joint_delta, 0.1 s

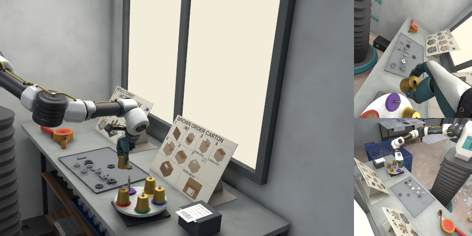R joints -4 74 82 110 -72 -76, 353 -524 182, 0 0 -100, 50 87 0, 33, tips 15 23 124, 24 71 126, 6 71 125, -10 43 56, -22 42 51. Torso joints 438. Base. Camera -668 -1485 827, 78 54 -31, 59 -80 7

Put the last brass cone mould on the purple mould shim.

R474525522525528506485t503536486i497479494m500482493r500500500l501500500 B518479467
